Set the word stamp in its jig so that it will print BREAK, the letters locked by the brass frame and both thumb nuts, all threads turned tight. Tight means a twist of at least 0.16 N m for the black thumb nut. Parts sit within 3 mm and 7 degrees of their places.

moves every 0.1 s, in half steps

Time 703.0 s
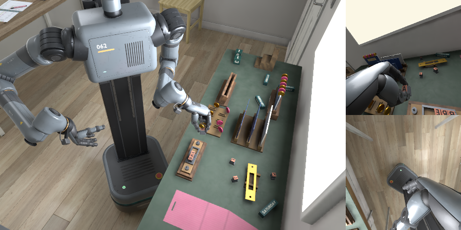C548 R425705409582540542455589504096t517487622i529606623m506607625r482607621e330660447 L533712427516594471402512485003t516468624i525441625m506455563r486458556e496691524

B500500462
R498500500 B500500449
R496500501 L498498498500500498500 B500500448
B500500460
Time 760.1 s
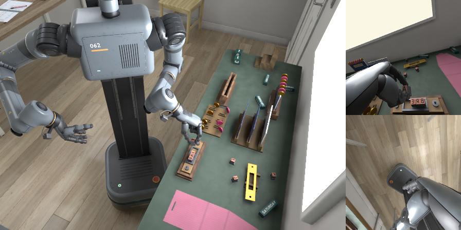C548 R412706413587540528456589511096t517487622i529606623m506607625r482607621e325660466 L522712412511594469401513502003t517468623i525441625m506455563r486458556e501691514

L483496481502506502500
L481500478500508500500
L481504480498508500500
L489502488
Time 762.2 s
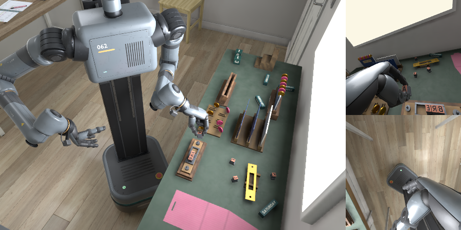C548 R425707409581540542455589504096t517487622i529606623m506607625r482607621e330660446 L530712422514594470401512491003t517468623i525441625m506455563r486458556e496693521

L507498511500496500500
L513496520500494500500
L516500523500492500500
L515502521500492498500
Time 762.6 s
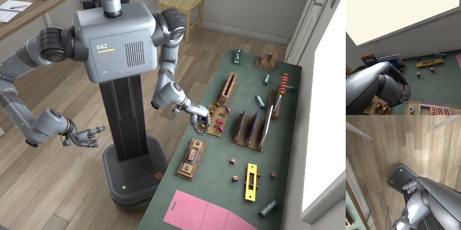C548 R425707409581540542455589504096t517487622i529606623m506607625r482607621e330660446 L533712426516594471402512487003t517468623i525441625m506455563r486458556e495692523

L509502514
hold
hold
hold
B500500495
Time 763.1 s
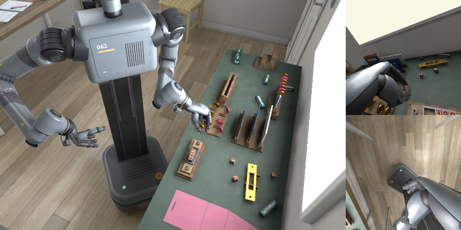C548 R425707409581540543455589504096t517487622i529606623m506607625r482607621e330660446 L534712427517594471402513485003t517468623i525441625m506455563r486458556e495691524

B500500480
B500500462
R498500500 L498498498 B500500449
R496500501 B500500449
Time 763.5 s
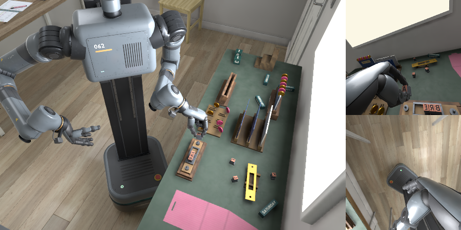C548 R418706411585540535455589508096t517487622i529606623m506607625r482607621e327660457 L528712419514594469401513494003t517468623i525441625m506455563r486458556e498691519

B500500460
Li499514495 B500500479
L502502502
R504500499
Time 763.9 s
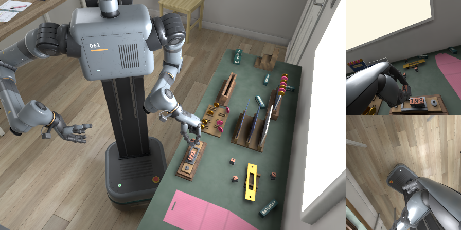C548 R412707413588540527456589512096t517487622i529606623m506607625r482607621e325660466 L522712412512594468401513502003t517468623i525440625m506455563r486458556e501691514

hold
hold
hold
hold
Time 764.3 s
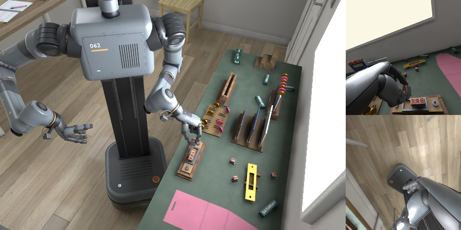C548 R412707413587540528456589511096t517487622i529606623m506607625r482607621e325660466 L522712412512594468401513502003t517467623i525440625m506455563r486458556e501691514

L500500498
L492498492500504502500
L484496483502506502500
L481498480500508500500
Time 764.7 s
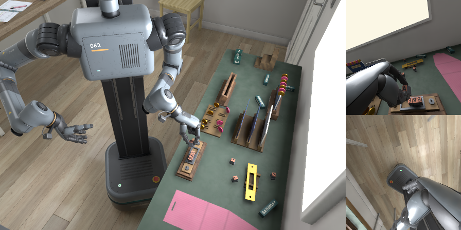C548 R412707413587540528456589511096t517487622i529606623m506607625r482607621e325660466 L520711410510594469401512505003t517467623i525440625m506455563r486458556e500692512

L481502480500508500500e517506484
L489502488e520504487
L499502496e509502496
hold
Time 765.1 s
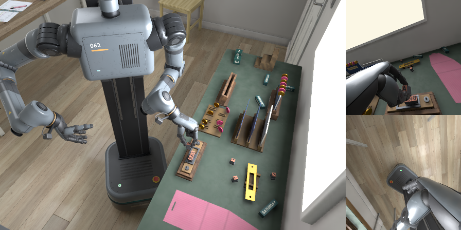C548 R413707413587540528456589511096t517487622i529606623m506607625r482607621e325660466 L518712408509594468401512508003t517467623i525440625m506455563r486458556e503693510

L500500500498500500500
hold
hold
B500500502
B500500512
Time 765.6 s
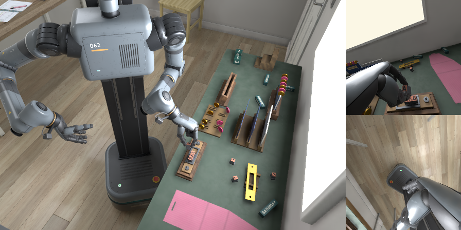C548 R412707413587540528456589511096t517487622i529606623m506607625r482607621e325660466 L518712408509594468401512508003t517467623i525440625m506455563r486458556e503693510

B500500529
R502500500 B500500546
L502500502 B500500553
B500500547
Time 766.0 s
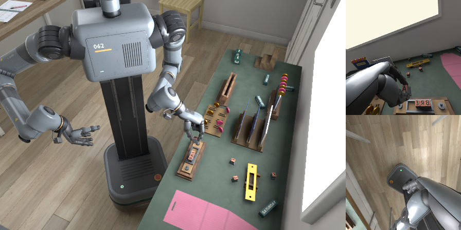C548 R421707410584540538455589506096t517487622i529606623m506607625r482607621e328660452 L527712417513594469401512496003t517467623i525440625m506455563r486458556e499693518

B500500531
B500500512
R496500501 L496498499
hold
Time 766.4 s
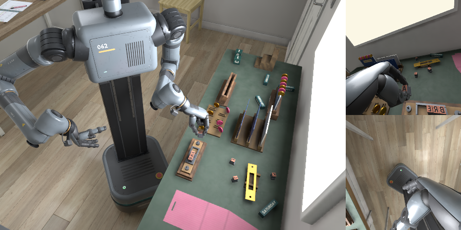C548 R426707409581540543455589503096t517487622i529606623m506607625r482607621e331660445 L531712423515594470401512490003t517467623i525440625m506455563r486458556e497693521

hold
hold
Lt503485495i499516494
hold
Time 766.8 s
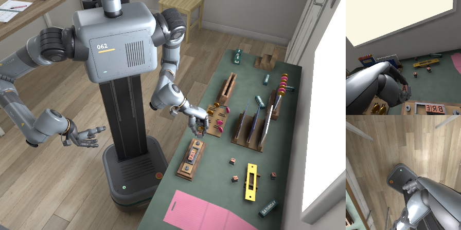C548 R425707409581540543455589503096t517487622i529606623m506607625r482607621e330660446 L530712422515594470401512490003t517467623i525440625m506455563r486458556e497693521

L500500500
hold
hold
L507498511502496500500
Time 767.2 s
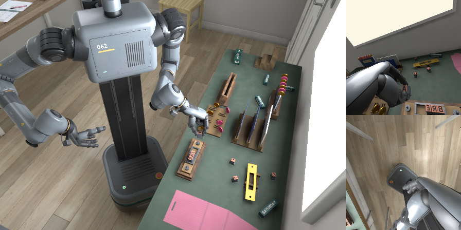C548 R425707409581540543455589503096t517487622i529606623m506607625r482607621e330660446 L530712422515594470401512490003t516467623i525440625m506455563r486458556e497693521

L513496520502494502500
L516500523500494500500
L516504523500492498500
L509502514
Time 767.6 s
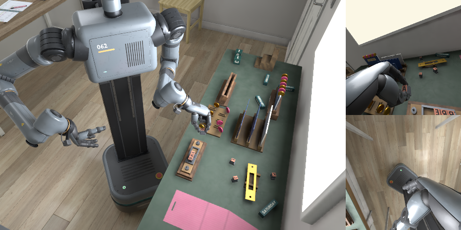C548 R425707409581540543455589503096t517487622i529606623m506607625r482607621e330660446 L534712427516594471402513485003t516467623i525440625m506455563r486458556e497692524

L503500505
hold
hold
B500500498
B500500488
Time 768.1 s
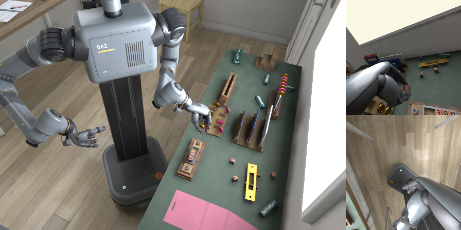C548 R425707409581540542455589504096t517487622i529606623m506607625r482607621e330660446 L534712427517594471402513485003t516467623i525440625m506455563r486458556e496691524

B500500471
R498500500 L498500498 B500500454
B500500448
B500500453
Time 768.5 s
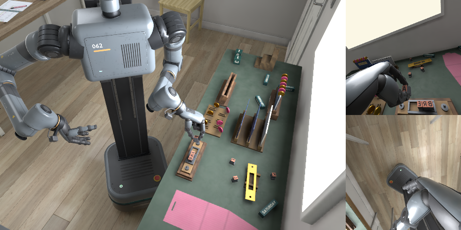C548 R415707412586540531456589510096t517487622i529606623m506607625r482607621e327660459 L525712415513594469401513498003t516467623i525440625m506455563r486458556e501691517

B500500468
hold
R504500499 L504500501
hold
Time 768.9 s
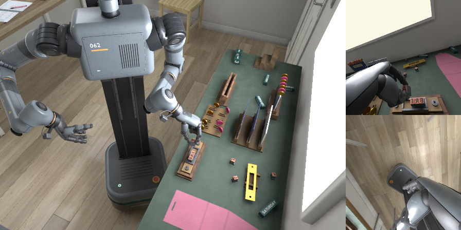C548 R412707413587540528456589511096t517487622i529606623m506607625r482607621e325660466 L522712412511594469401513502003t516467623i525440625m506455563r486458556e502691514

hold
hold
hold
hold
L500500498
